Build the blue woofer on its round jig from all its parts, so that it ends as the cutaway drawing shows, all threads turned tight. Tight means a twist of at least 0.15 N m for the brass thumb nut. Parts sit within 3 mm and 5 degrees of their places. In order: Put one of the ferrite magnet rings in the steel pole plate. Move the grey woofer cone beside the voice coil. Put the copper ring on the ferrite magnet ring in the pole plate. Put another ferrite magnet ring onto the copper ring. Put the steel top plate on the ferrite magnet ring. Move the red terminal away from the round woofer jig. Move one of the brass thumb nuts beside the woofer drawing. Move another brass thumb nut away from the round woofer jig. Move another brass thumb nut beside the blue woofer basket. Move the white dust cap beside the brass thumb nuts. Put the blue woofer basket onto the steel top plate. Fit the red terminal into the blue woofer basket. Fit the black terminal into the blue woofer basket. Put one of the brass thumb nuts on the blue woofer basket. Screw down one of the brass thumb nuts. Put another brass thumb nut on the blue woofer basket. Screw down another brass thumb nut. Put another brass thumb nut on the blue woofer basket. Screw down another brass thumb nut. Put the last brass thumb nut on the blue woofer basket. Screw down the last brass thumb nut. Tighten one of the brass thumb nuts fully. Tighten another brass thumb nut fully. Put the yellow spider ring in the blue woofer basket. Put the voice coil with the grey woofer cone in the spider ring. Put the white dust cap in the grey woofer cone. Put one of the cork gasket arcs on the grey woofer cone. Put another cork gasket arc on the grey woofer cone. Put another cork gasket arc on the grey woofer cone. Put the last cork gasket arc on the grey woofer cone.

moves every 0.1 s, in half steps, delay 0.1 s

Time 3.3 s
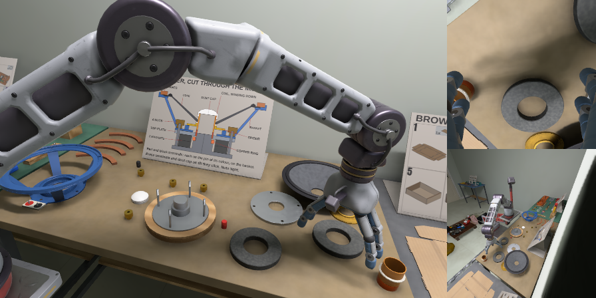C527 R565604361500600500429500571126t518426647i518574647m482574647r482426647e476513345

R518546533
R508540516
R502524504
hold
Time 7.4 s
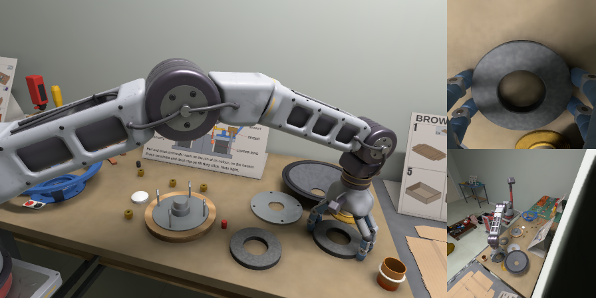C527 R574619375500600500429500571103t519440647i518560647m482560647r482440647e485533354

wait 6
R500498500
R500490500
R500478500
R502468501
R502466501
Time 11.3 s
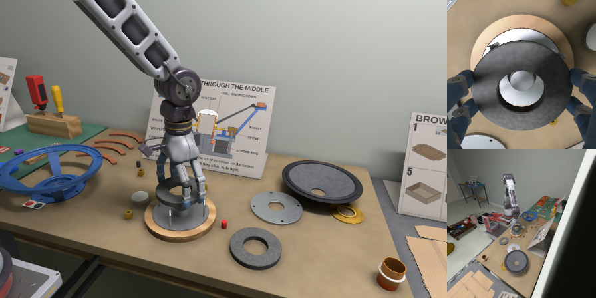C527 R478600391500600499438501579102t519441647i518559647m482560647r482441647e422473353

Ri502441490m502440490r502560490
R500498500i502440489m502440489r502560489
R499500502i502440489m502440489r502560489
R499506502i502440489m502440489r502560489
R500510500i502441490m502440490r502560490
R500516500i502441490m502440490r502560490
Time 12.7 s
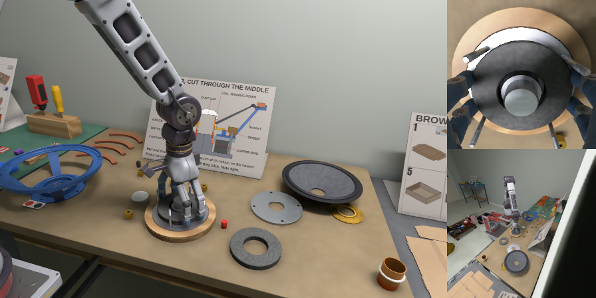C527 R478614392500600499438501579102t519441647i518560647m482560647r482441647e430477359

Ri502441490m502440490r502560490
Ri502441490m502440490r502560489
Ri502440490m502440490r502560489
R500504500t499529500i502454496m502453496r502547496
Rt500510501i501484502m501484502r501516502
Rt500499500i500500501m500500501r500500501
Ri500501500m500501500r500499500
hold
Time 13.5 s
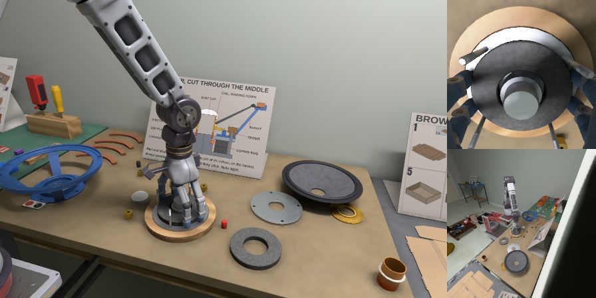C527 R478614392500600499438500579107t519439647i518562647m482562647r482438647e430478359

Rt499500500i500500501m500500501r500500501
Rt500498500i500502500m500502500r500498500
Rt500492500i500506500m500506500r500493500
Rt500489499i500512499m500512499r500487499
Rt500490499i500510499m500510499r500486498
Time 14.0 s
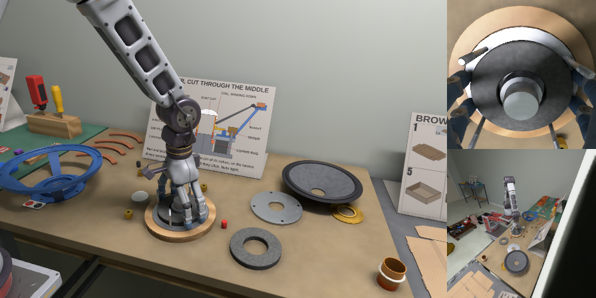C527 R478615392500600499438501579118t519433647i518567647m482567647r482434648e430478359

Ri500506499
Rt500499500i500501500r500499500
Ri500499500m500499500r500503500
hold
R500498500r500502500
R500486500
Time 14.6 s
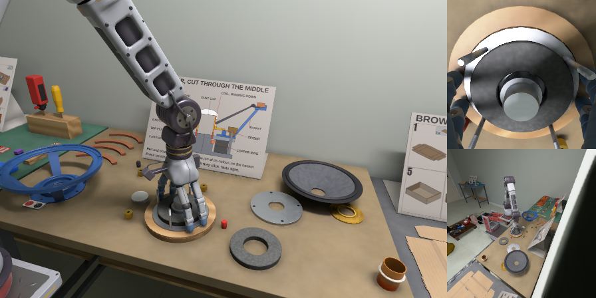C527 R478615392500600499438501579126t519426646i518574647m482574646r482426646e431478359

R500468500
R500442500
R500424500
R500428500
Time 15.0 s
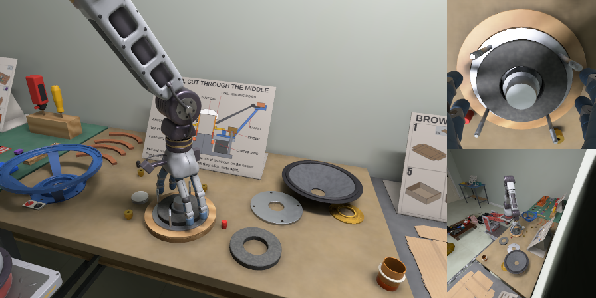C527 R478608392500600499438501579126t519426646i518574646m482574646r482426646e427475357

R500450500
R500476500499500502500
R500492500
hold
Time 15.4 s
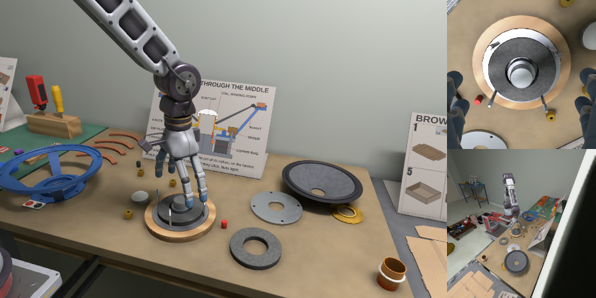C527 R478597391500600499438501579126t519426646i518574646m482574646r482426646e420472352

hold
R511496508499496494500t500504500i500496500m500496500r500504500
R527492518497492488500t500508500i500493500m500492500r500508500
R550488533493486480500t500510500i500490500m500490500r500510500
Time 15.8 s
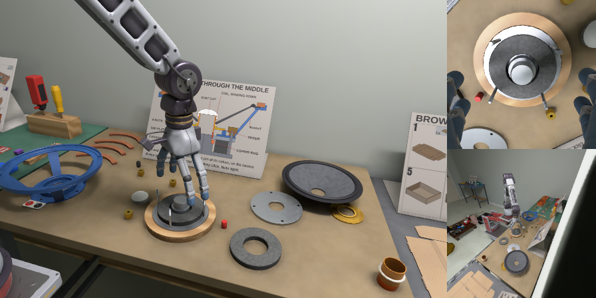C527 R480597393502600498437503577126t519429646i518571647m482571647r482429647e420472352

R571486545489480472500t500510500i500490500m500490500r500510500
R585486556486476465500t500508500i500490500m500490500r500510500
R590488557486474462500t500506500i500490500m500490500r500510500
R580494553486478465500t500506500i500489500m500489500r500511500
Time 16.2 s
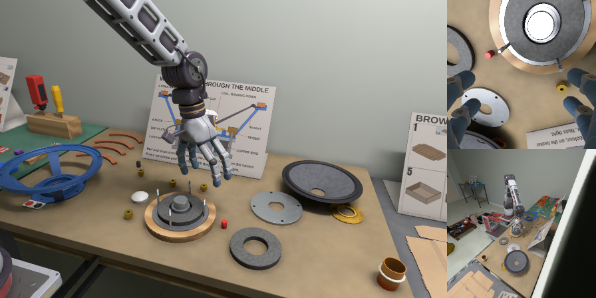C527 R495594402523597492429522567101t519441647i518558647m482558647r482442647e423474358

R572498547484480468500t500506500i500489500m500489500r500511500
R579500551482480467500t500507500i500489500m500489500r500511500
R590504557479478464500t500508500i500489500m500489500r500511500
R596510562476476462500t500508500i500488500m500488500r500512500
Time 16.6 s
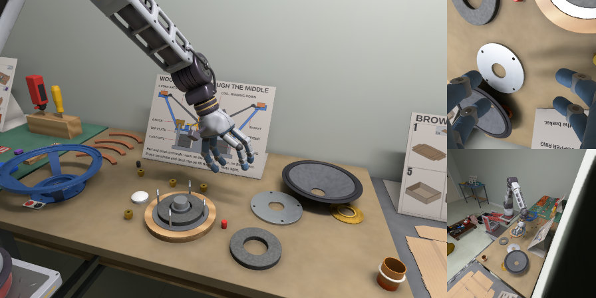C527 R513593413547587487428546552079t519449647i518545647m482545647r482456647e428480368

R598514563473476460500t500508500i500488500m500488500r500512500
R599518561472478461500t500508500i500488500m500488500r500512500
R595522561470480463500t500509500i500495500m500495500r500505500
R580530550474484468500t500509500i500495500m500495500r500505500
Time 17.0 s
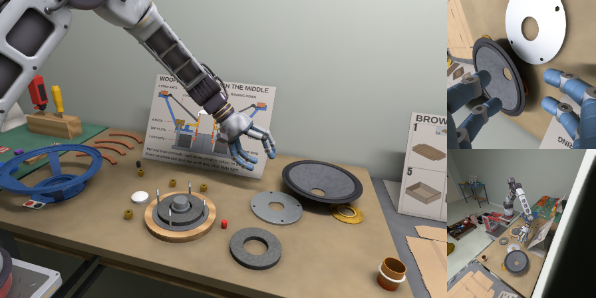C527 R533595426570569481437572529055t519460647i518531647m482531647r482469647e437492382

R561536538479488474500t500510500
R536538522489494484500t500503500i500494499m500494499r500506499
R514538508t500514496i500477493m500478493r500522493
R503522500t500502500i500499500m500500501r500499500
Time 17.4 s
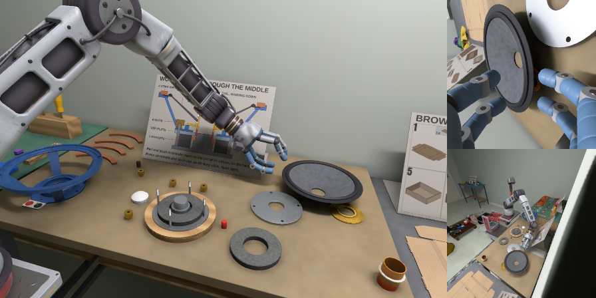C527 R544602433580555478447583516040t519469646i518525646m482525646r482475646e445506392

Rt500504500i500498500m500498500r500502500
Rt500497502i500511503m500511503r500489503
hold
R503502500i500506501
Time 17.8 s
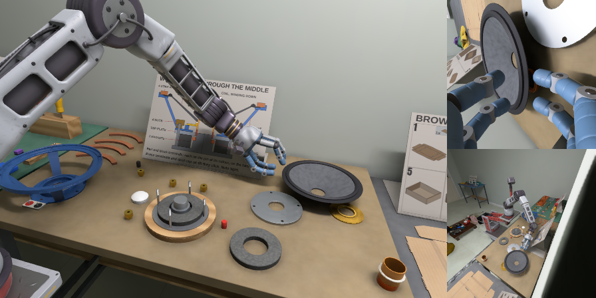C527 R545604433581555479447583516033t519474646i518523646m482523646r482477646e446508393

R512510497498500499500
R528520493
R543530490497500500500
R552534487496498499500
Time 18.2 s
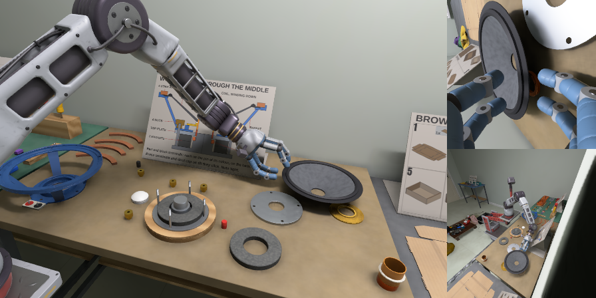C527 R548606432581555478448584515038t519473647i518527647m482527647r482473646e448510394

R544530488
R528518493
R514508498500500500500
hold
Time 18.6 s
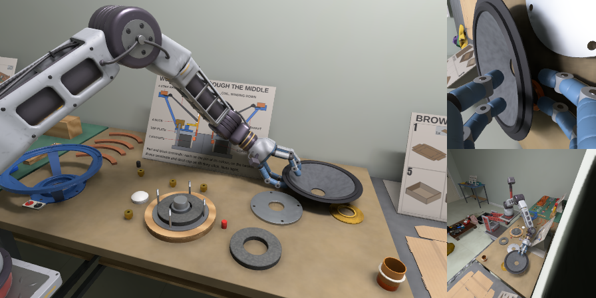C527 R556611430581554478448584513038t519473647i518527647m482527647r482473646e454516394

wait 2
Rt500504500i500497500m500496500r500503500
Rt500505500i500495500m500495500r500505500
Rt500505500m500495500
Rt500505500i500495500m500495500r500505500
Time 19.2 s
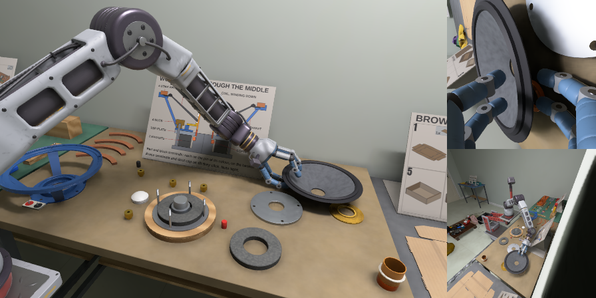C527 R557612430581554478448584513032t519476647i518524647m482524647r482475646e454517394

Rt500505500i500495500m500495500r500505500
Rt500505500i500495500m500495500r500505500
Rt500505500i500495500m500495500r500505500
Rt500505500i500495500m500495500r500505500
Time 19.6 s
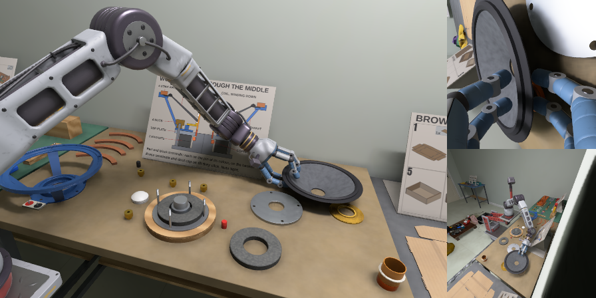C527 R557612430581554478448584513020t519483647i518519647m482518647r482481646e454517394

Rt500505500i500495500m500495500r500505500
Rt500505500i500495500m500495500r500505500
Rt500505500i500495500m500495500r500505500
Rt500505500i500495500m500494500r500505500
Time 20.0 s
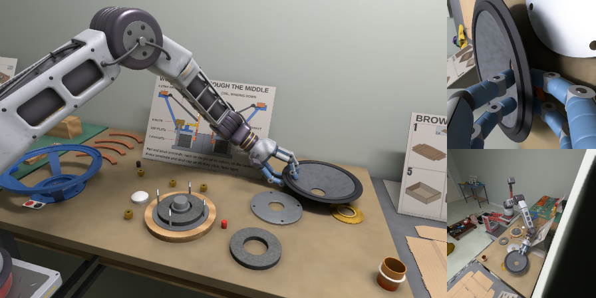C527 R557612430581554478448584513008t519489647i518513647m482513647r482487647e454517394

Rt500505500i500495500m500494500r500505500
Rt500502500i500495500m500495500r500505500
Rt500502499i500498499m500497499r500502499
Rt500512494i500483491m500483491r500516492
